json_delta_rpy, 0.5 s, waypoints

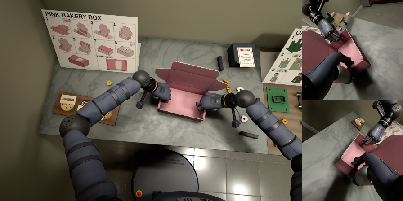R 473 -100 45, 1 0 -100, 7 100 0, 12, tips 16 33 124, 24 60 126, 6 60 125, -10 40 64, -22 39 58. L 502 120 40, 5 4 -100, 12 99 5, 5, tips 16 -38 123, 23 -58 123, 6 -58 123, -10 -43 53, -22 -42 50. Base. Camera 245 155 947, 26 1 -97, 10 -100 1

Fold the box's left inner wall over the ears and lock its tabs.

{"right": {"position": {"x": 3.0, "y": -0.5, "z": -3.6}, "rotation": {"roll": -0.1, "pitch": 0.5, "yaw": -0.1}, "grip": 0.12, "thumb": {"thumb_x": 0.1, "thumb_y": -0.2, "thumb_z": 0.0}, "index": {"index_x": 0.0, "index_y": -0.1, "index_z": 0.0}, "middle": {"middle_x": 0.0, "middle_y": 0.1, "middle_z": 0.0}, "ring": {"ring_x": 1.0, "ring_y": 0.0, "ring_z": 0.0}, "little": {"little_x": 0.6, "little_y": 0.5, "little_z": -0.2}}, "left": {"position": {"x": -1.1, "y": 3.6, "z": -20.6}, "rotation": {"roll": -1.0, "pitch": 2.6, "yaw": 0.1}, "grip": 0.14, "thumb": {"thumb_x": -0.2, "thumb_y": 4.8, "thumb_z": -0.3}, "index": {"index_x": 0.1, "index_y": -5.4, "index_z": 0.1}, "middle": {"middle_x": 0.1, "middle_y": -4.9, "middle_z": 0.0}, "ring": {"ring_x": 0.1, "ring_y": 0.0, "ring_z": 0.6}, "little": {"little_x": 0.5, "little_y": 0.0, "little_z": 0.2}}}
